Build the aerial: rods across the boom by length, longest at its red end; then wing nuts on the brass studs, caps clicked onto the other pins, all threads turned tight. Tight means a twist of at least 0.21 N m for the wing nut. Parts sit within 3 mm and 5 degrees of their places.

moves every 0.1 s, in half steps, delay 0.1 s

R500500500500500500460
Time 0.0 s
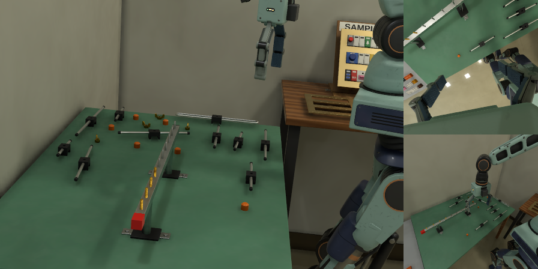C519 R545584613501600500533499594138e607478663

R499518506500510500460
R500548516500528500460
R498578529500546500460
R498600537500560500460
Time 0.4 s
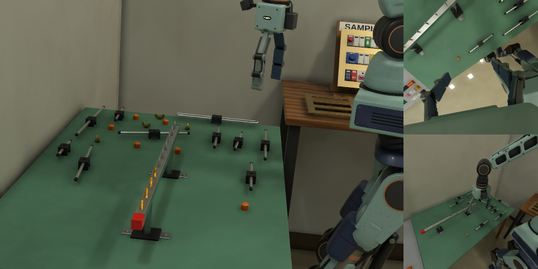C519 R544594617501600500551499586102e604479663

R499612543498570500460
R498616546498572502460
R498616546500572502469
R498616546500574502500
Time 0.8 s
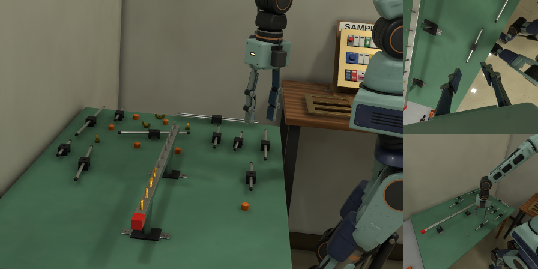C519 R544619626501600500588499548044e592484661

R499608541500570502500
R500598539500564502500
R499580533500552502500
R499554523500534500500
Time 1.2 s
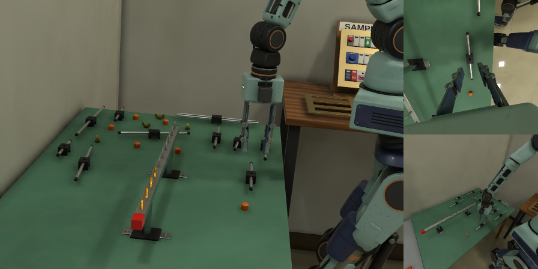C519 R544641634500600500600500502042e579493656

R499526513500518500500
R499508504500508502500
hold
hold
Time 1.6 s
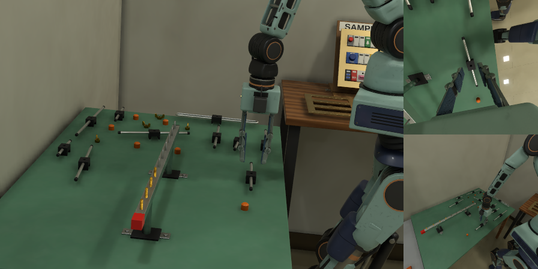C519 R544644636500600500600500494042e577494655

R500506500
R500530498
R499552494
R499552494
